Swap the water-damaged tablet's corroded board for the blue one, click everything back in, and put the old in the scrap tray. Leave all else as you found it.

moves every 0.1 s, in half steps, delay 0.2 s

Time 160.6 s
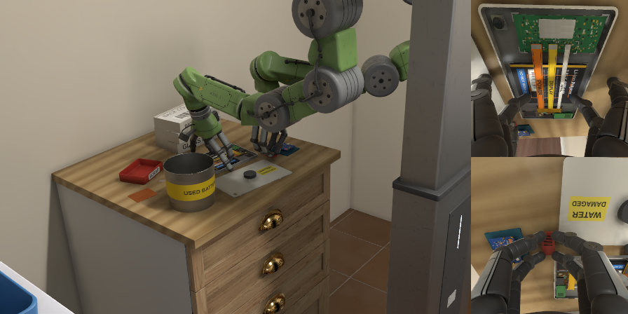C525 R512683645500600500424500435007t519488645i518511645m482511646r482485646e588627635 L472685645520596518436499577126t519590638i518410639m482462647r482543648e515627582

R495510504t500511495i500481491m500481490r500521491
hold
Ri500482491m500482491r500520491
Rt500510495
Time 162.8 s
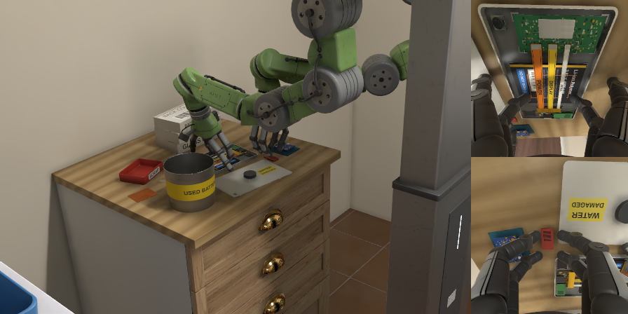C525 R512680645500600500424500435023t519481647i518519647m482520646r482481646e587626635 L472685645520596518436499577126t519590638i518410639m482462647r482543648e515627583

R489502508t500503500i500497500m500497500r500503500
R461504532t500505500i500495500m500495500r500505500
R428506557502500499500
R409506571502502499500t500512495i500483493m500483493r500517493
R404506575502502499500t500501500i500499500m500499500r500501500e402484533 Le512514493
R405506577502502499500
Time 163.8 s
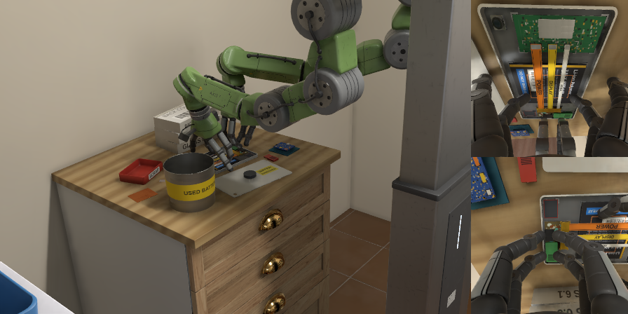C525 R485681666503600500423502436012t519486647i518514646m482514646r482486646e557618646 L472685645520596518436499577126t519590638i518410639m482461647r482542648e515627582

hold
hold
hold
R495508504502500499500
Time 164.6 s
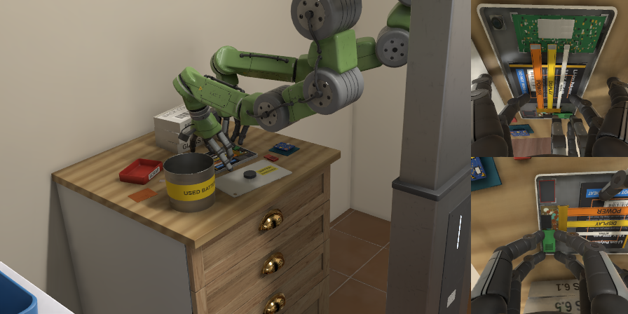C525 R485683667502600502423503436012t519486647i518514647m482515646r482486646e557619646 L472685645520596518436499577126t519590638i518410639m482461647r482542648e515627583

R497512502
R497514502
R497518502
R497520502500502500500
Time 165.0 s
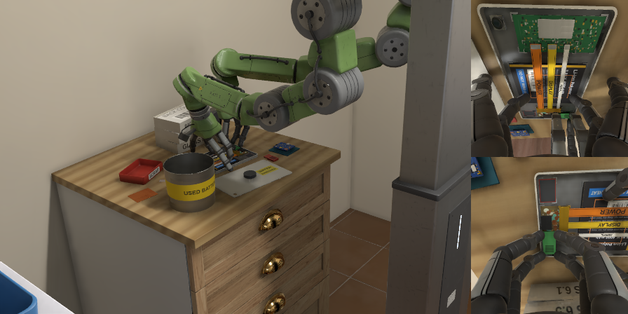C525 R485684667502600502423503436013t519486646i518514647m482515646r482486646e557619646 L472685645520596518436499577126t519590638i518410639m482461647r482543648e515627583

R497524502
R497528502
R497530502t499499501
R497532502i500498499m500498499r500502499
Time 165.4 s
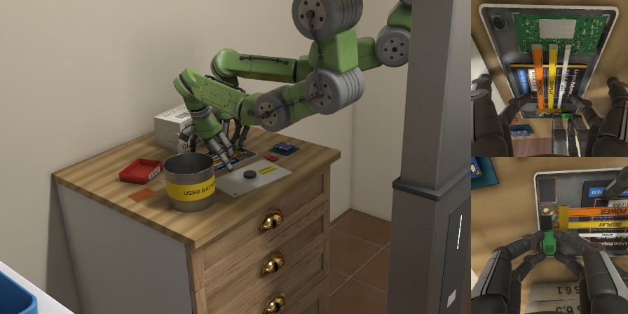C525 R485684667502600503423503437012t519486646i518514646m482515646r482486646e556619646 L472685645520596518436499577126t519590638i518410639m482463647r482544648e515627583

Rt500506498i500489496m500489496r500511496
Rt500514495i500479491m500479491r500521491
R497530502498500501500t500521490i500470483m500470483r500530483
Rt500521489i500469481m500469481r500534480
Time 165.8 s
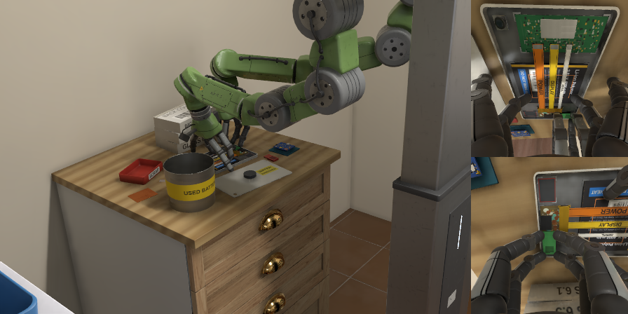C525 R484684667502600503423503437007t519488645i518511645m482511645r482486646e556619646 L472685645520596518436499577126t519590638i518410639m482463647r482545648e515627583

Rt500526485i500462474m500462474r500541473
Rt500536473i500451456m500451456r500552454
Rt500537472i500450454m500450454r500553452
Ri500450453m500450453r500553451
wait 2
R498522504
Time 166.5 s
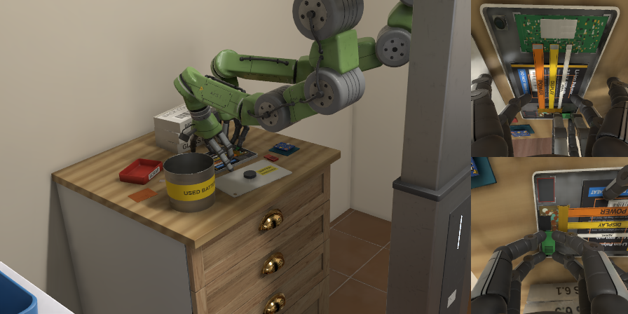C525 R485684667501600503423503437007t519488645i518511645m482511645r482486646e556619646 L472685645520596518436499577126t519590638i518410639m482463647r482544648e515627583

R498516504
R498508504
R500502503
R500498503
R498494504
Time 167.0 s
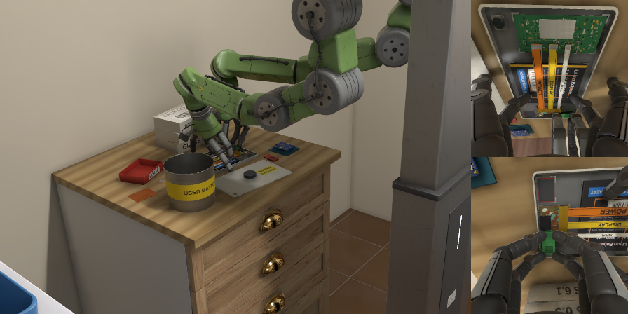C525 R485684667502600502423503437007t519489645i518511645m482511645r482486646e557619646 L472685645520596518437499577126t519590638i518410639m482461647r482542648e515627583

R498490504
R500492503
R497494502
R497494502
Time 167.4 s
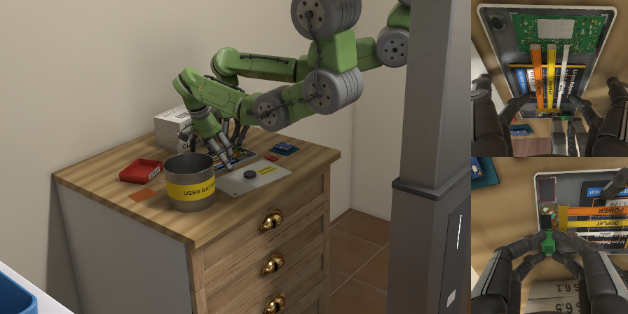C525 R485682667502600502423503437007t519489645i518511645m482511645r482486646e557619646 L472685645520596518437499577126t519590638i518410639m482461647r482543648e515627583

R495488504
R497484502
R497488502
hold
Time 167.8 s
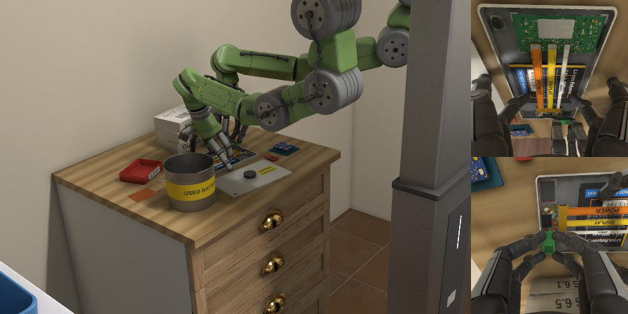C525 R485679667502600502423503437007t519489645i518511645m482511645r482486646e557618646 L472685645520596518437499577126t519590638i518410639m482461647r482543648e515627583

hold
hold
R532508509t500534477i500453461m500453461r500550460
R567512512498498501500t500529482i500458469m500458469r500545468
R588516514497498502500t500523487i500465477m500465477r500538476
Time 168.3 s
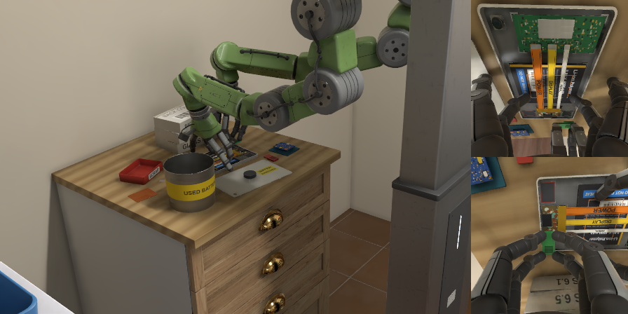C525 R487679667502600502423503437007t519489645i518511645m482511645r482486646e559618646 L472685645520596518437499577126t519590638i518410639m482461647r482542648e515627583

R582514513497498502500t500518490i500471483m500471483r500532482
R558520511t500516492i500474486m500475486r500529485
R528524507t500514493i500477488m500477488r500526487
R506522505t500513494i500478489m500479489r500524488
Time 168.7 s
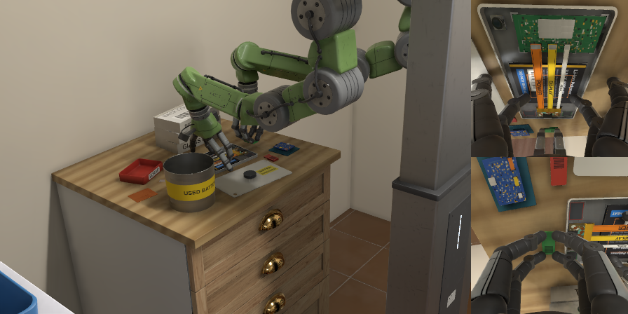C525 R503681669499600501423500436007t519488645i518511645m482511646r482486646e575625644 L472685645520596518437499577126t519590638i518410639m482462647r482543648e515627583

R498516504t500512495i500480490m500480490r500523489
R497512502t500511495i500481491m500481491r500522490
R497510502m500482491r500521490
Ri500482491
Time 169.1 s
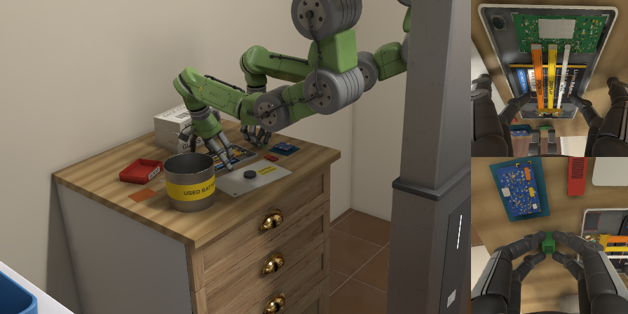C525 R505684669500600501423501436007t519488645i518511645m482511646r482486646e576626643 L472685645520596518437499577126t519590638i518410639m482462647r482543648e515627583

R495504504i500482492r500521491
Rt500510496i500483492m500483492r500520491
hold
hold
Rt500506497i500489495m500489495r500514494
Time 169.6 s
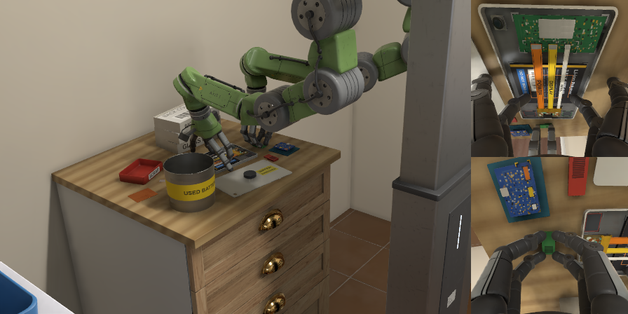C525 R505685669500600501423501436007t519488645i518511645m482511646r482486646e576626643 L472685645520596518437499577126t519590638i518410639m482462647r482543648e515627583

Rt500498500i500500499m500500499r500503498
Rt500493501i500507501m500507501r500496500
Rt500492501i500509501m500508501r500494500
Ri500509502m500508501r500493501
Ri500504501m500504501r500496501
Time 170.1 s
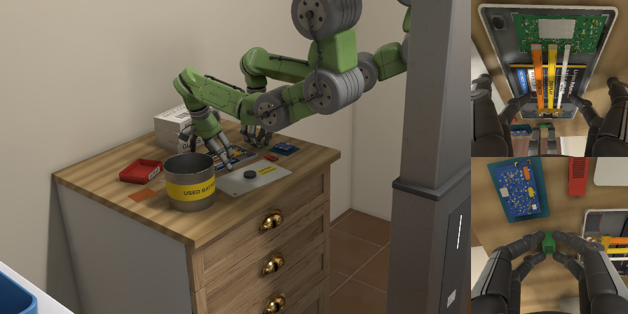C525 R505685669500600501423501436016t519483646i518515646m482515646r482484646e576626643 L472685645520596518437499577126t519590638i518410639m482462647r482543648e515627583

Rr500499500
hold
R495500504t500501500r500501500
R495494504
R495492504
R497492502
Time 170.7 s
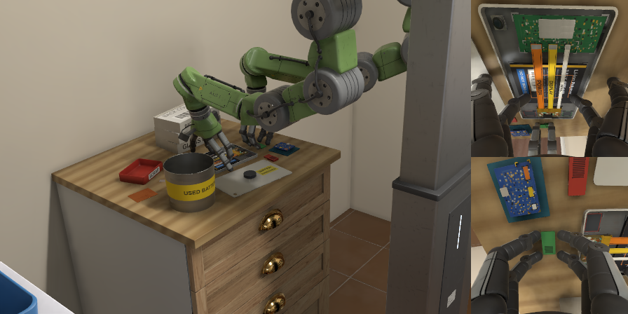C525 R505684669500600501423501436023t519481646i518519647m482520647r482481646e576626643 L472685645520596518437499577126t519590638i518410639m482462647r482543648e515627583

R497490502
R497486502
R497490502
hold
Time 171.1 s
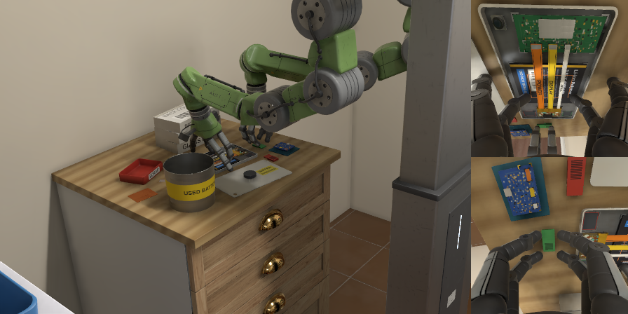C525 R505681669500600501423501436022t519481646i518519647m482520647r482481646e576625643 L472685645520596518437499577126t519590638i518410639m482462647r482543648e515627583

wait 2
Rt500497502i500503501m500502501r500497501
Rt500484505i500516504m500515504r500484504
Rt500467505i500535504m500535504r500465504
Rt500453500i500547500m500547500r500453500
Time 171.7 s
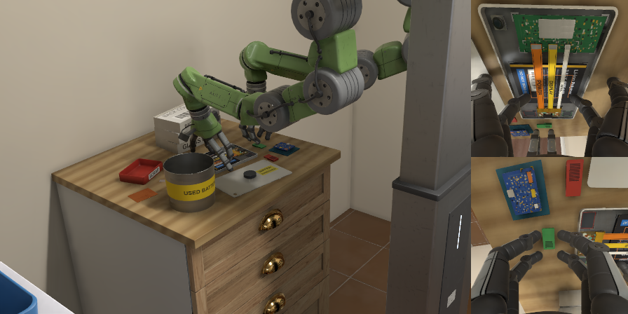C525 R505680669500600501423501436030t519477648i518523648m482523648r482477648e576624643 L472685645520596518437499577126t519590638i518410639m482462647r482543648e515627583

Rt500463496i500541496m500541496r500459496
Rt500475495
hold
hold
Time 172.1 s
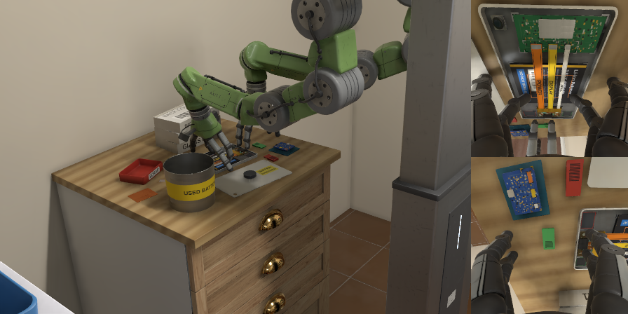C525 R505680669500600501423501436126t519428647i518572647m482571648r482429647e576624643 L472685645520596518437499577126t519590638i518410639m482462647r482543648e515627583

hold
Rr500499500
R495502504500496500500t500509500i500495500m500495500r500506500
R492504503500488500500t500512500i500489500m500490500r500512500
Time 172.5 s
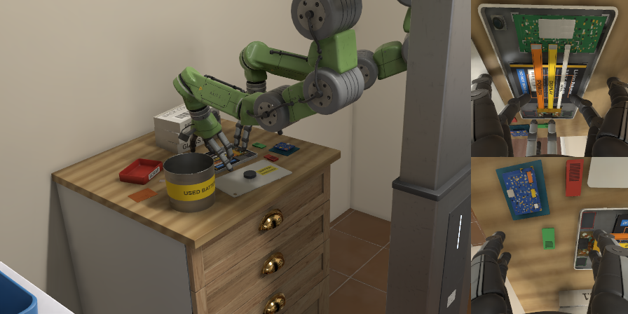C525 R505680669500600501424501436126t519426647i518574647m482573647r482426646e576624643 L472685645520596518437499577126t519590638i518410639m482462647r482543648e515627583

R491504502499482498500t500511500i500488500m500489500r500512500
R490504500499478498500t500508499i500489499m500490499r500511499
R492502499500478500500t500506500i500489500m500490500r500511500
R491502502500480500500t500505500i500489500m500489500r500512500
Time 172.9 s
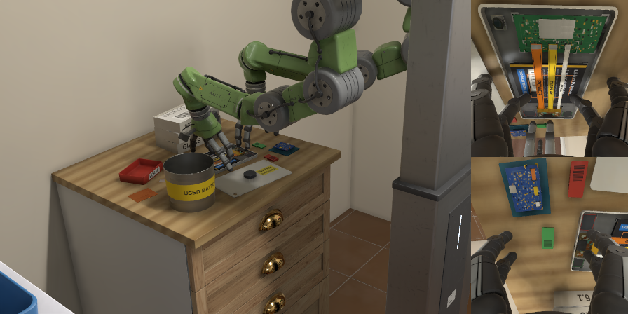C525 R504681669500600501433501426104t519440647i518559647m482560647r482441647e575624644 L472685645520596518437499577126t519590638i518410639m482462647r482543648e515627583

R491502502500480500500t500505500i500488500m500489500r500513500
R491502502499480498500t500506500i500488499m500489500r500512497
R493504500499480498500t500508500i500488494m500489496r500512492
R493504500500480500500t500508499i500488488m500489491r500513486
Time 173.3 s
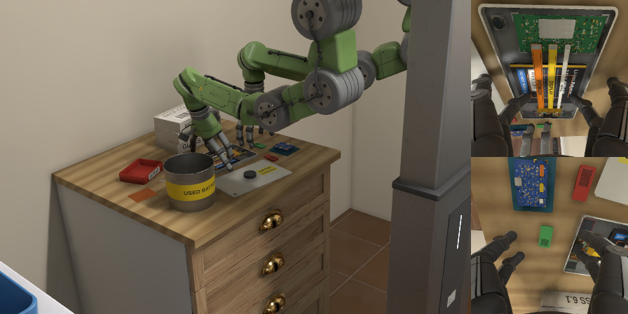C525 R503680668500600501444501417083t519447647i518546646m482547647r482456645e575625643 L472685645520596518437499577126t519590638i518410639m482462647r482543648e515627583

R490504500498480501500t500509499i500488485m500488486r500512487
R490502500498480501500t500509495i500489489m500489487r500511491
R491502502500480500500t500509491i500489494m500489491r500510496
R493502500500480500500t500510488i500490498m500489496r500509499
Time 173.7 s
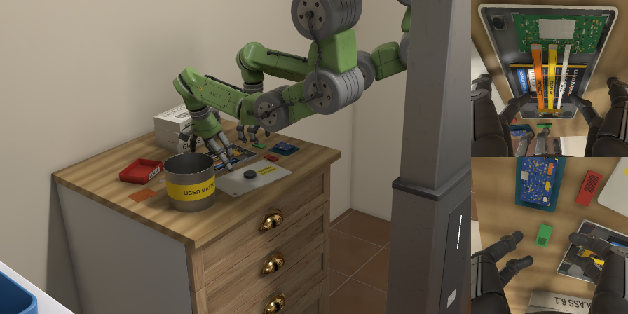C525 R502680668499600500457500410056t519458644i518530631m482532633r482471631e574625644 L472685645520596518437499577126t519590638i518410639m482462647r482543648e515627583

R493504500499480498500t500512488i500495500m500490499r500505500
R490504500499480498500t500510492i500495500m500495500r500505500
R490504500500480500500t500508496i500496500m500495500
R491502502500480500500t500506499
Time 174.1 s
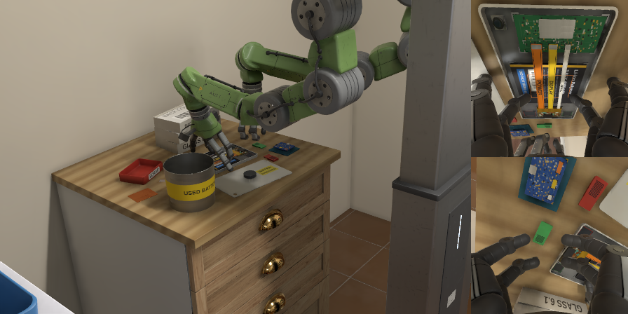C525 R501680667500600500470500405035t519471631i518523631m482522631r482478631e573625644 L472685645520596518437499577126t519590638i518410639m482462647r482543648e515627583

R493502500500480500500t500505500
R493502500499480498500t500507500
R492504499499480498500t500507497i500492496m500492496r500509496
R490504500500480500500t500502500i500499500m500500501r500501500
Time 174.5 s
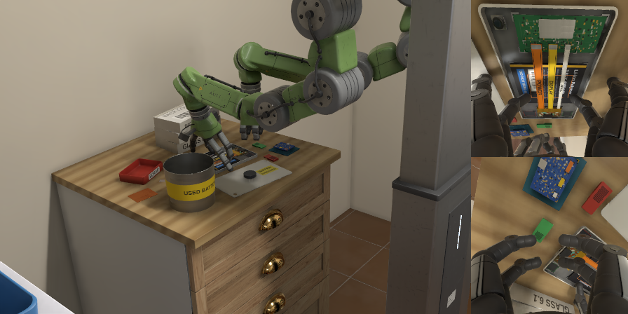C525 R500680666500600500483500402027t519477631i518520630m482520630r482480631e573626644 L472685645520596518437499577126t519590638i518410639m482462647r482543648e515627583

R491504502500480500500t500503498i500493497m500494497r500507497
R491502502500480500500t500499502i500504502m500504502r500496502
R493502500500478500500
R493502500500478500500
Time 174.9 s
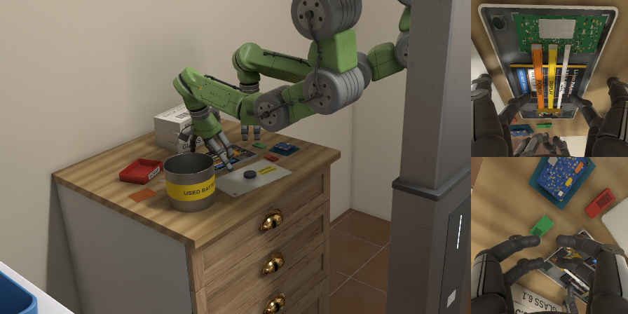C525 R499680666500600500499500400019t519481630i518516629m482516629r482484629e572626644 L472685645520596518437499577126t519590638i518410639m482462647r482543648e515627583

R491502502499480498500i500502501
R491502502499480498500
R493504500500480500500
R492504499500480500500
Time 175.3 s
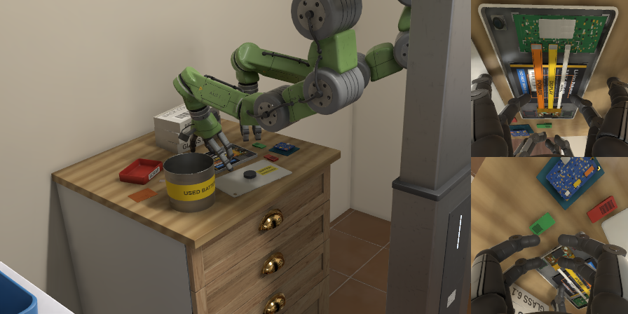C525 R498680665500600500514500401023t519480631i518519630m482519631r482481631e571626644 L472685645520596518437499577126t519590638i518410639m482462647r482543648e515627583

R490504500500480500500
R490502500499480498500
R490502500499480498500
R490504500500480500500
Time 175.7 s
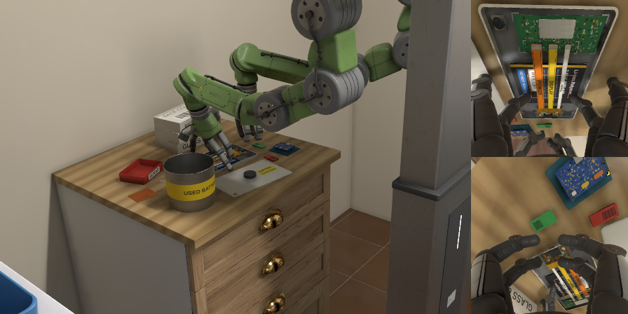C525 R497680665500600500527500404023t519480631i518519631m482519631r482481631e570626644 L472685645520596518437499577126t519590638i518410639m482462647r482543648e515627583

R490506500500480500500
R489504498500480500500
R490504500500480500500
R492506499500480500500
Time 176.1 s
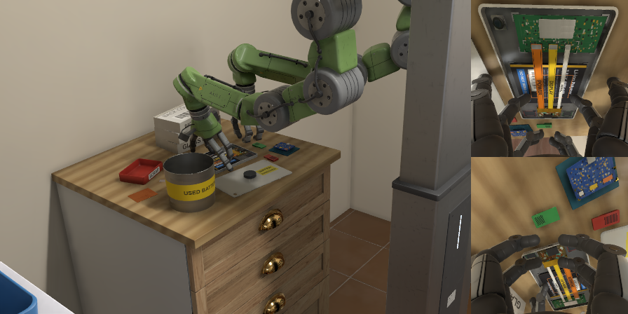C525 R496681664500600500540500409023t519480631i518519631m482519631r482481631e569626643 L472685645520596518437499577126t519590638i518410639m482462647r482543648e515627583

R493508500499480498500
R493508500499480498500
R494508502500480500500
R494510502500480500500
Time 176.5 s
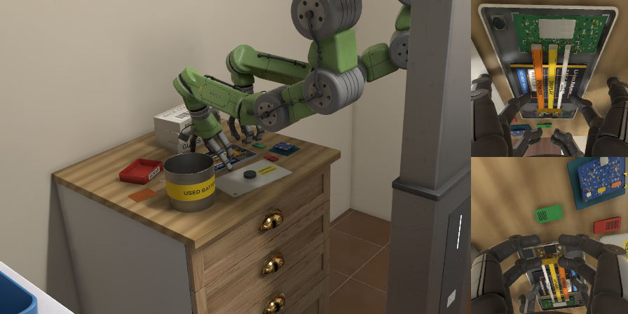C525 R495681663500600500553500415023t519480631i518519631m482519631r482481631e568626643 L472685645520596518437499577126t519590638i518410639m482462647r482543648e515627583

R495514504500482500500
R495522504
R497524502497496500500
R497516502
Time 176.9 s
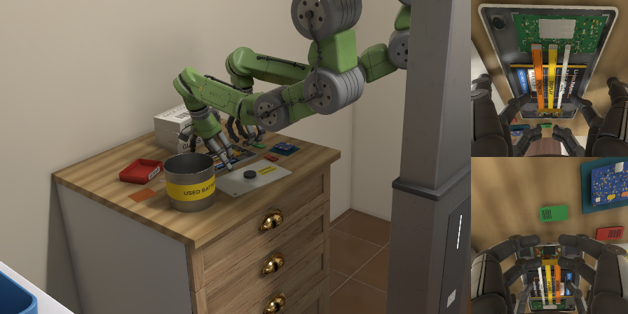C525 R495684663500600500563500422023t519480631i518519631m482519631r482481631e568628643 L472685645520596518437499577126t519590638i518410639m482462647r482543648e515627583

R495506504500500500500
hold
hold
R496508505
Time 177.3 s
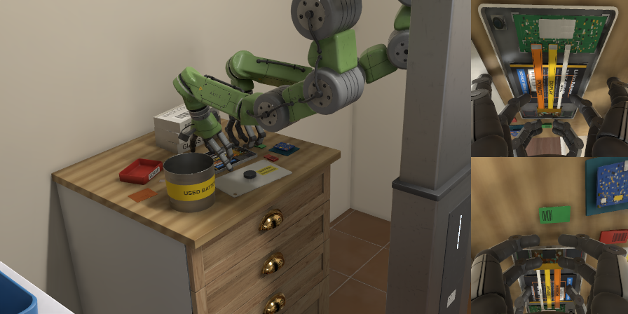C525 R495685663500600500563500423023t519480631i518519631m482519631r482481631e568628643 L472685645520596518437499577126t519590638i518410639m482462647r482543648e515627583

R496512505
R496514505
R495514504
R495512504
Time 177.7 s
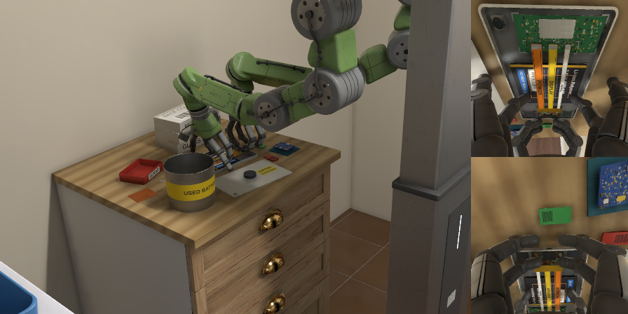C525 R495687664500600500563500423023t519480631i518519631m482519631r482481631e568629643 L472685645520596518437499577126t519590638i518410639m482462647r482543648e515627583

R497512502
hold
hold
hold
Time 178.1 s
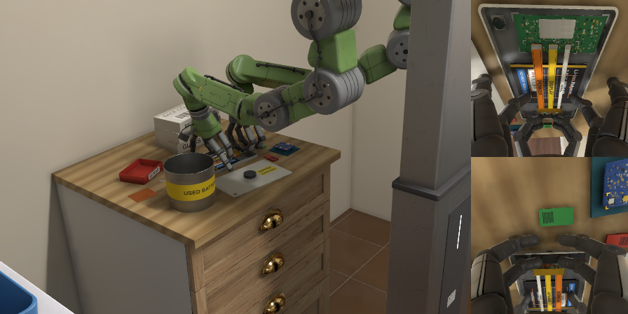C525 R495689664500600500563500422023t519480631i518519631m482519631r482481631e568629643 L472685645520596518437499577126t519590638i518410639m482462647r482543648e515627583

Rt500506500i500495500m500495500r500505500
hold
Rt500506500i500495500m500495500r500505500
Rt500504500i500495500m500499500r500499500
Ri500495500m500500499r500499500
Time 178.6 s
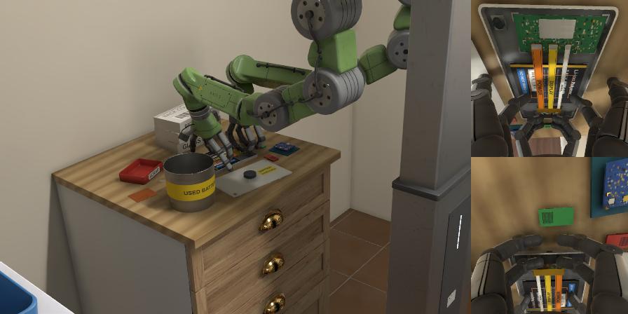C525 R495688664500600500563500422012t519486631i518515631m482517631r482483631e568629643 L472685645520596518437499577126t519590638i518410639m482462647r482543648e515627583

Rt500503500i500495500
Rt500503500i500495500
Rt500504499i500495500
Ri500495500
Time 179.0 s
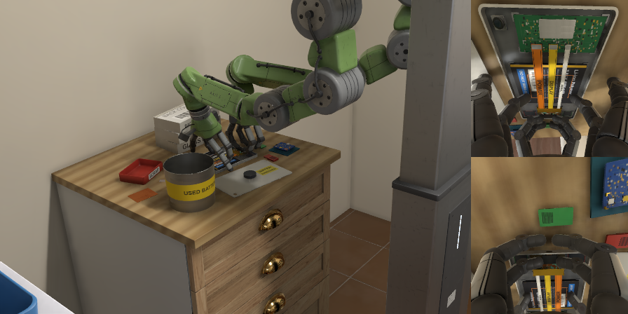C525 R495689664500600500563500422003t519490631i518509631m482517630r482483631e568629643 L472685645520596518437499577126t519590638i518410639m482462647r482543648e515627583

Rt500503500i500496500
Rt500503500i500497500
Rt500503500m500500501
Rt500499499i500498499m500499500r500501500
Rt500500498i500496497m500497499r500504498
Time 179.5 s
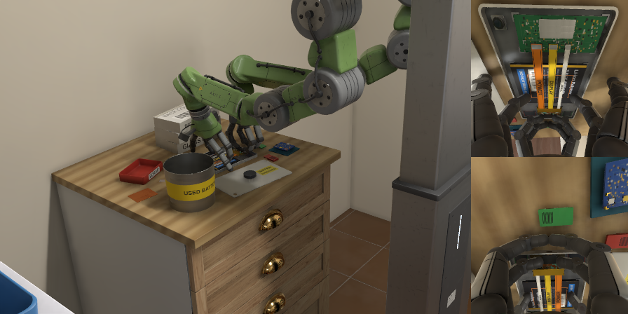C525 R495689664500600500563500422000t519492631i518506631m482517631r482483631e568629643 L472685645520596518437499577126t519590638i518410639m482462647r482543648e515627583

hold
Rt500502499i500496498
Rm500497499r500503499
hold
hold
hold
hold
hold
hold
hold
hold
hold
hold
hold
hold
Rt500501499i500497498
hold
hold
hold
hold
hold
Ri500498498
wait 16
R497502502
R497500502
R495498504
R495494504
R495490504
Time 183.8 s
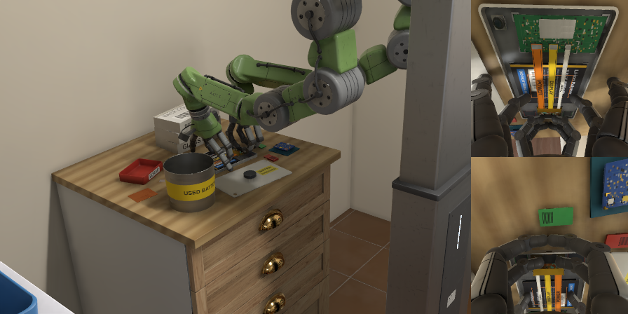C525 R495688664500600500563500422000t519492630i518505630m482515630r482484630e568629643 L472685645520596518437499577126t519590638i518410639m482462647r482543648e515627583

R497488502
R497494502
R497492502
R495488504
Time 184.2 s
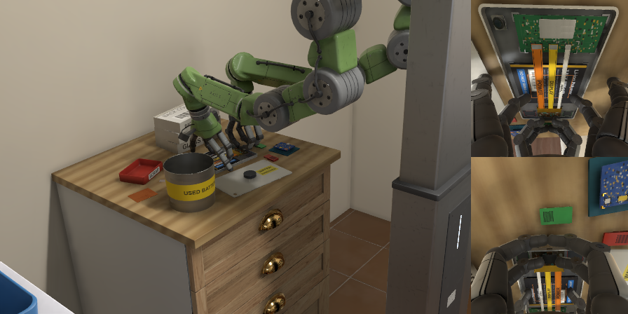C525 R495686664500600500563500423000t519492630i518505630m482516630r482484630e568628643 L472685645520596518437499577126t519590638i518410639m482462647r482544648e515627583

R498484504
R497490502
R497498502
hold
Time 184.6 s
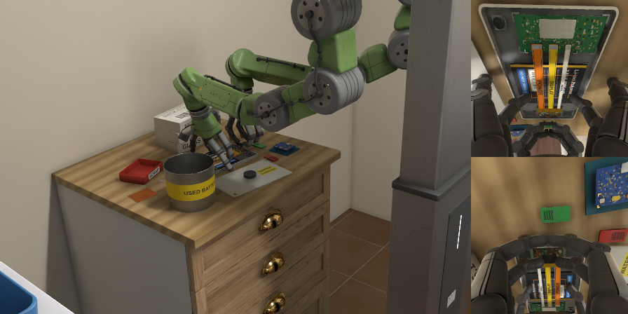C525 R495683664500600500563500422000t519492630i518505630m482516630r482484630e568627644 L472685645520596518437499577126t519590638i518410639m482462647r482544648e515627583

hold
hold
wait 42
R493494530500510500500
R487488560500520500500
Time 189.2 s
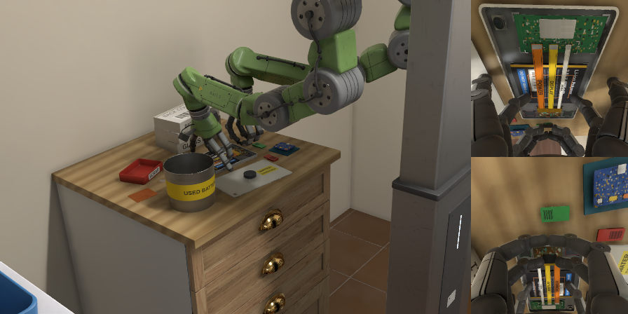C525 R495683664500600500563500422000t519492630i518505630m482516630r482484630e568627644 L472685645520596518437499577126t519590638i518410639m482462647r482544648e515627583

R481490587500528500500
R480498603500532500500
R479502608500534500500
R481504604502534499500
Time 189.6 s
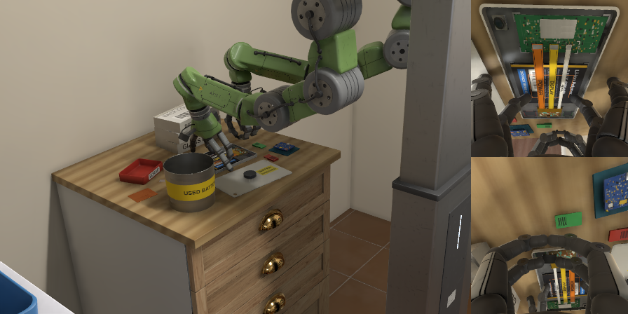C525 R492681679500600500548500412000t519492630i518505630m482516630r482484630e562623651 L472685645520596518437499577126t519590638i518410639m482463647r482544648e515627583

R481502604502532499500
R481504604500532500500
R481512592501530502500
R485524569501524502500
